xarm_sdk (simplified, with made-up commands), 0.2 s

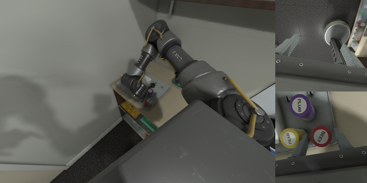R 404 -325 68, 9 -43 -90, -98 -20 0, 64. L 305 391 368, 0 0 -100, 0 -100 0, 110. Base. Head -34 50. Camera 114 -43 634, 53 -36 -77, -56 -83 0
right.set_servo_cartesian([403.6, -325.0, 68.5, -179.9, -25.9, -78.7])
right.set_gripper_position(497)
left.set_servo_cartesian([305.4, 391.4, 367.9, 180.0, 0.1, 0.0])
left.set_gripper_position(850)
base.move(0.0, 0.0, 0.0)
head.move(-34.3, 49.9)

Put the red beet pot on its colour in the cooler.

right.set_servo_cartesian([403.4, -324.9, 68.7, -179.9, -25.9, -78.7])
right.set_gripper_position(350)
left.set_servo_cartesian([305.2, 391.4, 368.1, 180.0, 0.0, 0.0])
